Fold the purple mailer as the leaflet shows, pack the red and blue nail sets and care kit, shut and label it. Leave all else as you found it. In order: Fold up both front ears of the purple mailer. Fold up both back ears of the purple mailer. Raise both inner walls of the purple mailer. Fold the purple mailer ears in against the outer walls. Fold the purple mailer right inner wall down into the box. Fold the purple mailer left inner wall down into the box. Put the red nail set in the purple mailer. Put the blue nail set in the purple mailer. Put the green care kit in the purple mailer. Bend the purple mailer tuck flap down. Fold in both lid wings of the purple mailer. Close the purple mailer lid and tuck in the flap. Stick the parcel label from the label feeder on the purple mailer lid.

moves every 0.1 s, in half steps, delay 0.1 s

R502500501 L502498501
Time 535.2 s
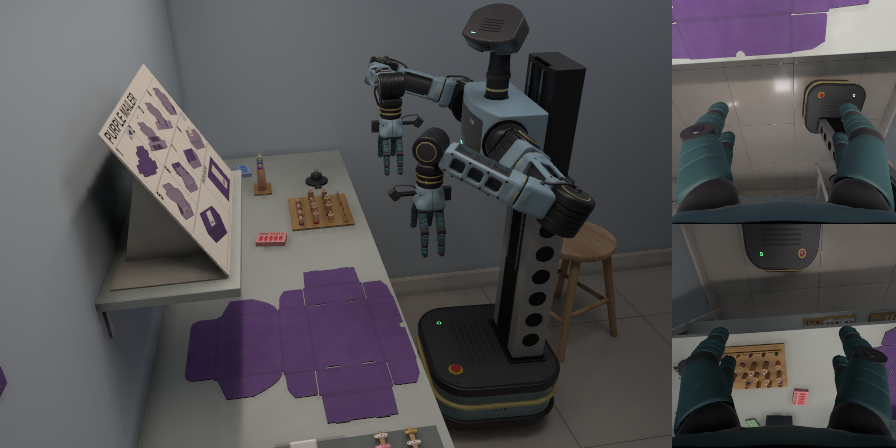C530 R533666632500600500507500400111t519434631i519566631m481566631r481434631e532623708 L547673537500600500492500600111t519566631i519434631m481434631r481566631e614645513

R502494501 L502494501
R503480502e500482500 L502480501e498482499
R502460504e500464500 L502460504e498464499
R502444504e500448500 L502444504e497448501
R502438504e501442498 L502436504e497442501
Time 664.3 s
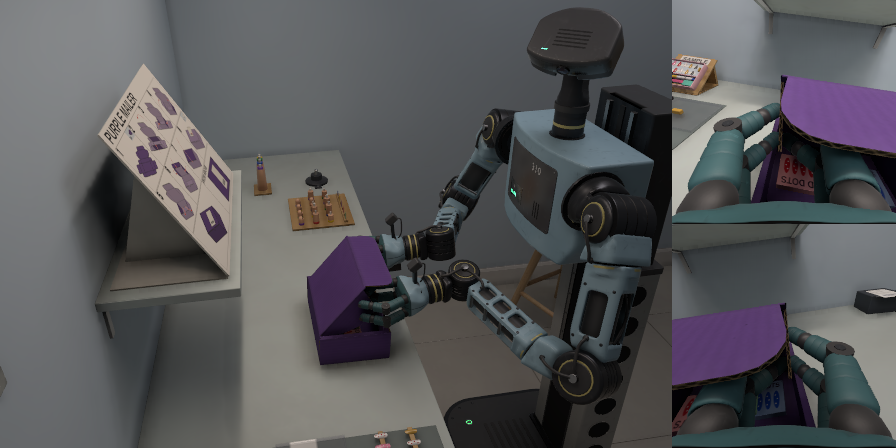C530 R500684535401509495496511599000t519496630i519509630m481511631r481498629e580688610 L508685487404509474474489596000t519504630i519491630m481490631r481503628e604689439

hold
R501506503t500514493i500476486m500473485r500521487e509504494
R501504503t500504498i500492497m500492497r500506497e514506493
R505502503503500499500t500499500i500501500m500501500r500499500e519508496
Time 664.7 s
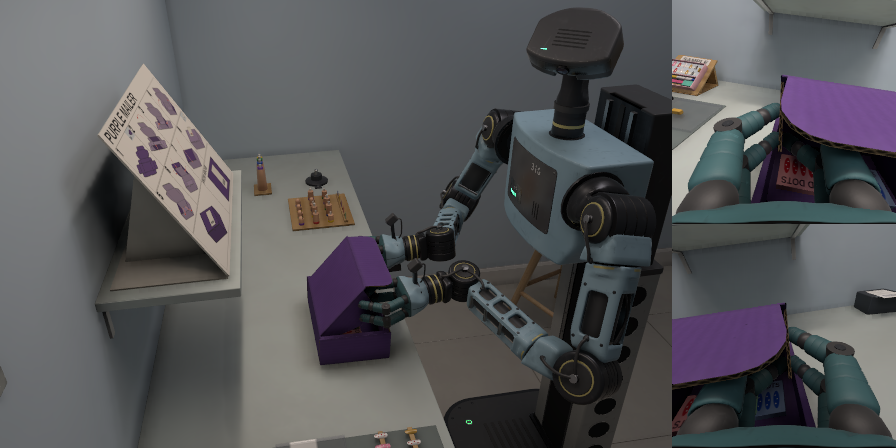C530 R500684535401509495496511599000t519496630i519509630m481511631r481498629e581688609 L508685487404509474474489596000t519504630i519491630m481490631r481503628e605689439

R511502505504498501500t500497500i500503500m500503500r500497500e525506502
R527502510507494500500t500494500i500505500m500505500r500493500e539504513
R540504519510490499500t500480500i500518499m500517499r500478501e554500528
R543506537514482493500t500477501i500527499m500526498r500473502e562486555 Lt499480488i500534476
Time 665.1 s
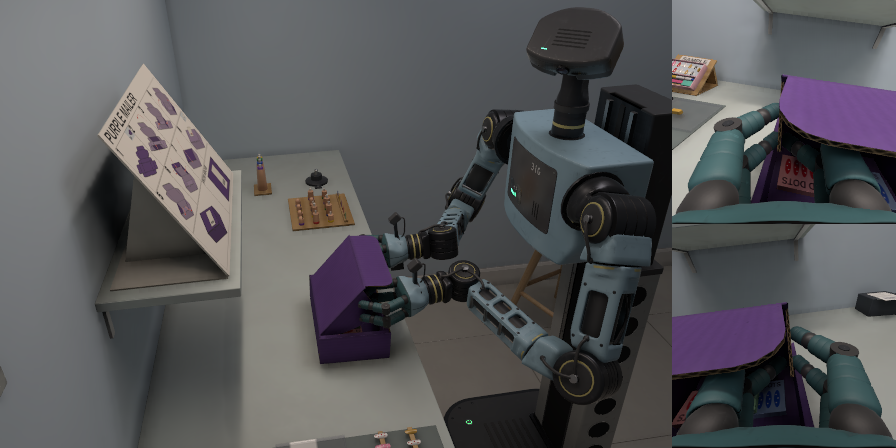C530 R503684535401508492493508599007t519491630i519514631m481517632r481494629e585689610 L508685487404509475474489596000t519504630i519492630m481490631r481503628e605689439

R532506561518476483500t500480500i500521499m500524497r500478501e559466581 L501502498498498499500
R505504587518470469500i500508500m500508499e542438608
R480500604520466458500i500499500m500497500r500494500e502402628
R462490595523460446500m500493501e445362631
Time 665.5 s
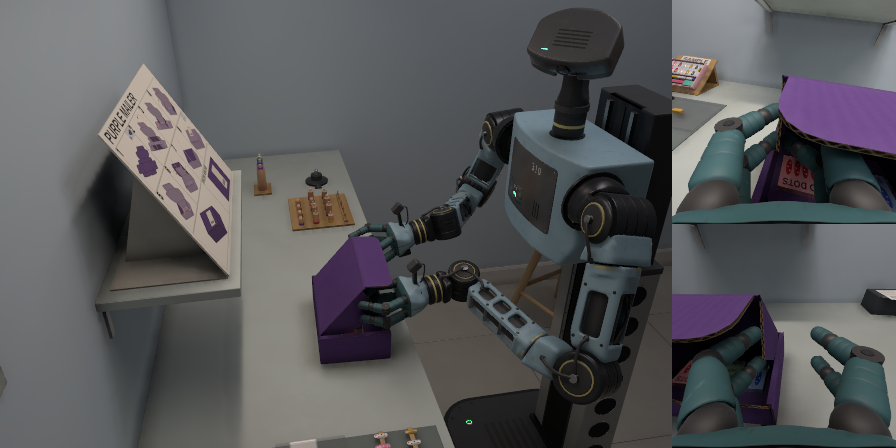C530 R507685546405522479478501598052t519466631i519535631m481538630r481469631e594684622 L508686487404510474473490596000t518506631i519493630m481490631r481502628e605689439

R452484581529458438500t499509499i500496500m500496500r500507499e406332618 Li500530479r500474481
R453472560535452432500t499509499i500492499m500493500r500511498e396332583 L501500498
R463458543540444431500t500500501i500499500m500499500r500499500e404370540
R479436522543432437500t500497501e407428497
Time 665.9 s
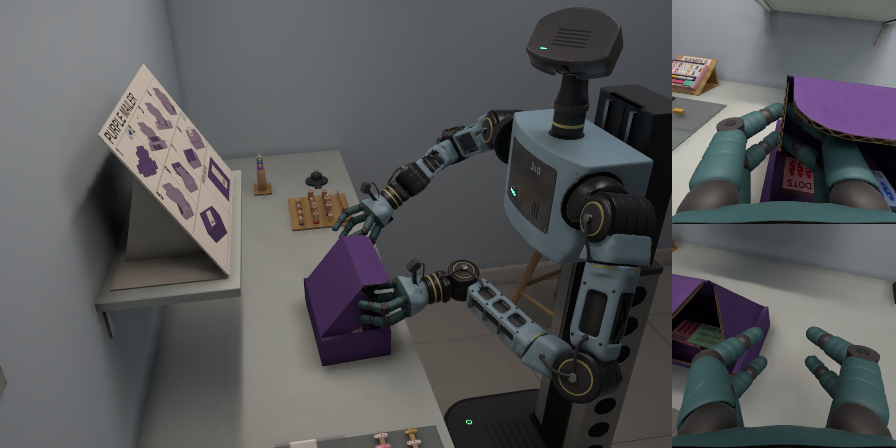C530 R499684559427558464453496588041t518472630i519529630m481531631r481474630e582660642 L508686487404510474473491596000t518506631i519494630m481490631r481502628e605689439

R499406494545416446500i500503501
R516390468547404454500
R526392445547394461500e351482396
R530412421547394468500e351468374
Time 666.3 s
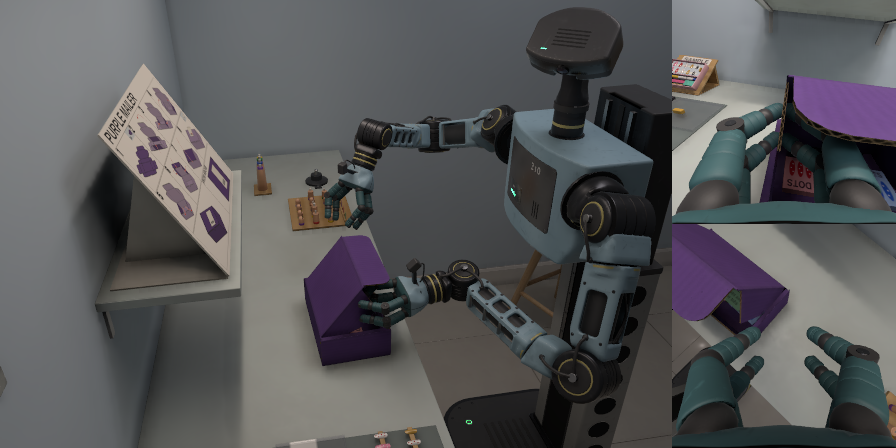C530 R499670559467585459418496557047t519468631i519532631m481532631r481468631e565651638 L508686487404510474473491596000t518506631i519494630m481490631r481502628e605689439

R533438388545400479500e365444367
R535462358541412488500e384424360
R532480342538428493500e406410355
R522496338538446493500e426404339
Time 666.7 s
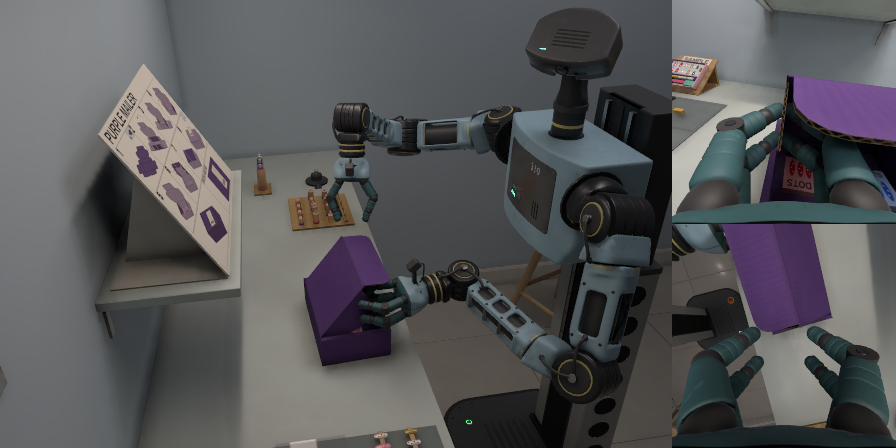C530 R504660540499596472400500502047t519468631i519532631m481532631r481468631e542643617 L508686487404510474473491596000t518506631i519494630m481490631r481502628e605689440

R505514339539468492500e447412318 Lt501477486
R496528356537486498500e473426325 Le501500503
R496538404528498511500e490452384
R501544451514502526500e500480457 Le498498496
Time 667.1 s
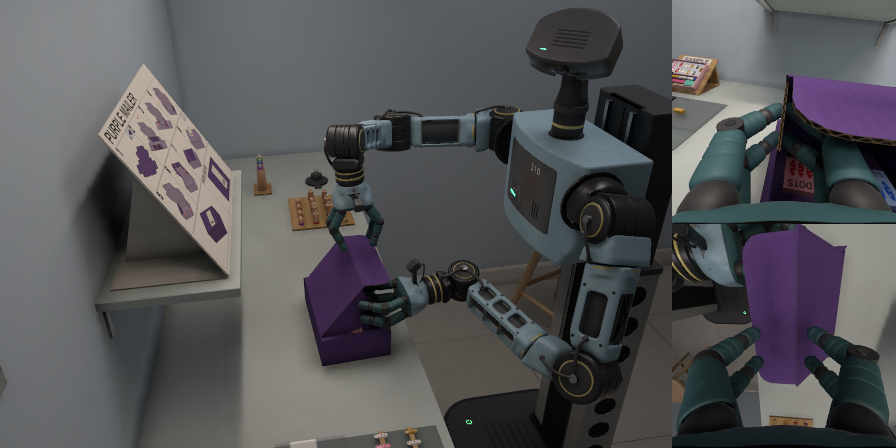C530 R505663515507600495402506483047t519468631i519532631m481532631r481468631e531628588 L508686487404510474473490596000t519506631i519494630m481490631r481502628e605689440

R509544487503502535500
R513538502497502534500
R512522503495500523500
hold
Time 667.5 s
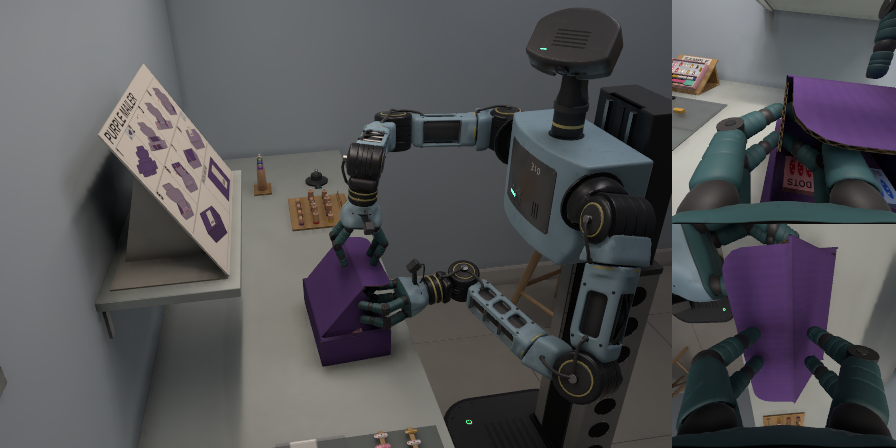C530 R506670511489599499402489484047t519468631i519532631m481532631r481468631e531626584 L508686487404510474473491596000t519506631i519494630m481490631r481502628e605689439

hold
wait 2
Rt500499500 L502496501t500480489i500527482m500529482r500477484
L503494499t500491496i500512494m500513494r500490494e510506507
L507494500500502500500t500501500i500499500m500499500r500501500e519506508
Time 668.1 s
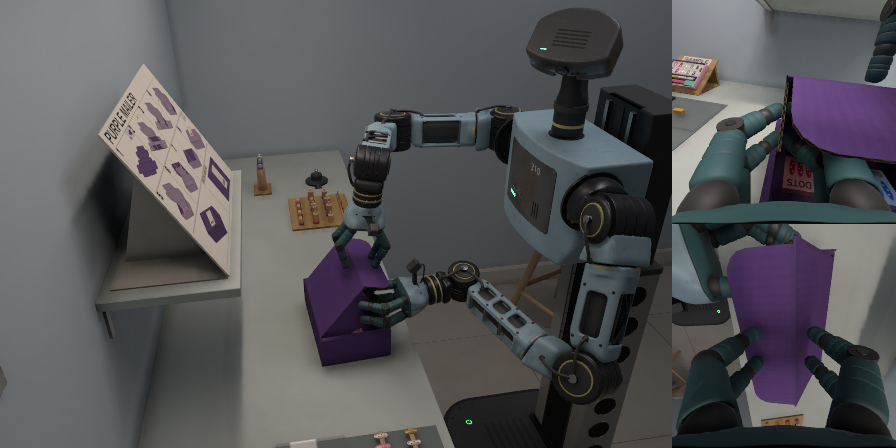C530 R506670511486599497402486484047t519468631i519532631m481532631r481468631e531627586 L508686487404510474473491596000t519506631i519494630m481490631r481502628e605689439

L514494500497504501500t500503500i500497500m500497500r500503500e526506505
L532494502494508501500t500505500i500496500m500496500r500505500e540504497
L547496502493512500500t500515500i500486500m500487500r500517502e555500486
L553498482492520490500t500527499i500474500m500475499r500525503e564482456
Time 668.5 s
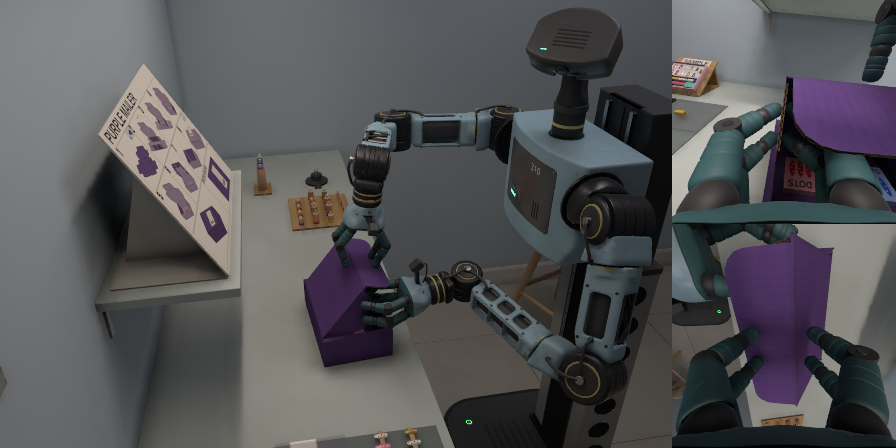C530 R506670511487599497402487484048t519467631i519532631m481532631r481468631e531626586 L510685487403509476475492596003t519509631i519490631m481486631r481505628e609690440

L548500452491526477500t500527498i500479500m500482500r500523502e571462427
L532500418492532464500t500522497i500487500m500491500e569438402
L514498397496536452500t500506500i500496500m500499500e549412384
L497486402496540440500t500496501e500380369
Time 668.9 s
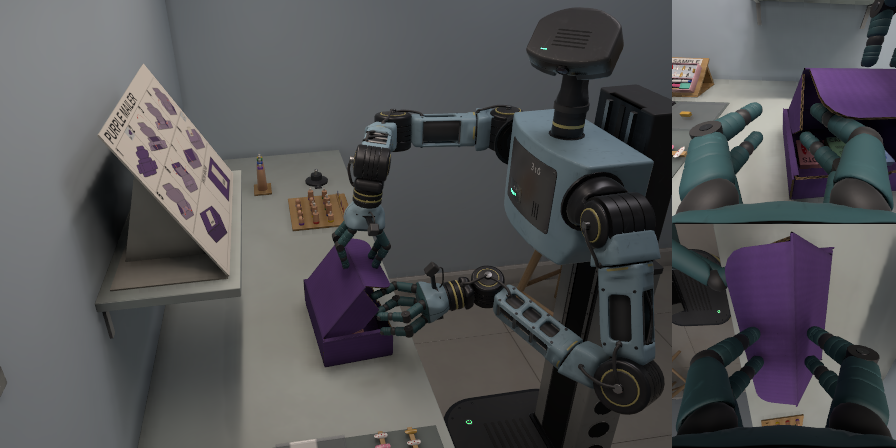C530 R506670511487599497402486484048t519468631i519532631m481532631r481468631e531627586 L517685482402516486485498599049t519535630i519470631m481467631r481527631e621685429

L487476417494544432500t500491502
L474474433488550427500t500490501r500501500
L458478439479562429500t500492501
L438484445474576440500
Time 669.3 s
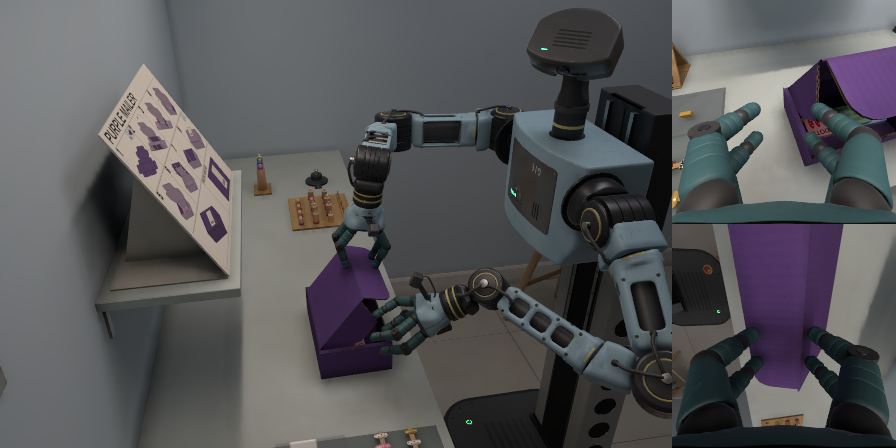C530 R506670511486599498402486484048t519467631i519532631m481532631r481468631e531627586 L516684465416553510514503599050t519534631i519468631m481468631r481531631e618663408

L414492453471592457500
L392504468470604473500
L374518487470610488500
L370530516472608499500t500502499
